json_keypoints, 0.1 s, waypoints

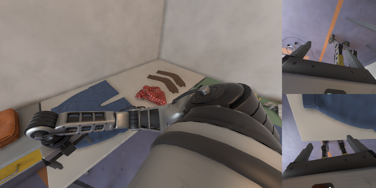R 403 -17 902, 0 0 -100, 0 -100 0, 110. L 287 359 895, -14 -3 -99, 22 -97 0, 110. Base. Head -52 40. Camera 93 -67 1352, 48 -60 -64, -78 -62 0
{"right": {"points": [402.9, -17.1, 1022.0, 402.9, 47.8, 901.9, 402.8, -82.2, 902.0]}, "left": {"points": [303.6, 363.5, 1013.8, 301.8, 296.1, 895.1, 272.9, 422.8, 894.7]}, "base": [0.0, 0.0, 0.000], "head": [-0.900, 0.698]}

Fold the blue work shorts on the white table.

{"right": {"points": [402.9, -17.2, 1022.1, 402.9, 47.8, 902.1, 402.9, -82.2, 902.1]}, "left": {"points": [314.1, 312.7, 1023.1, 312.1, 243.9, 905.3, 286.3, 371.3, 903.1]}, "head": [-0.898, 0.699]}
